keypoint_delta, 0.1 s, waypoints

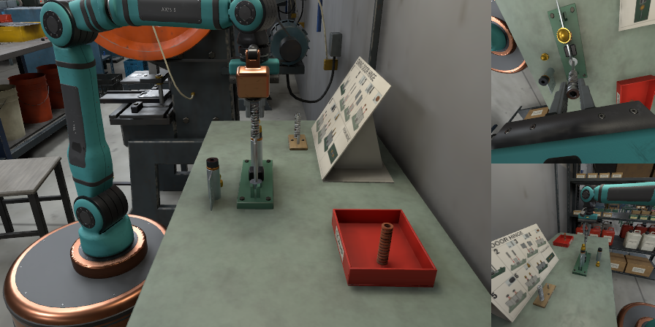R 16 277 889, 0 100 0, 100 0 -5, 20. Camera 498, -1 42 91, 100 2 0

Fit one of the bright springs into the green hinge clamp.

R499506501522499498482499501
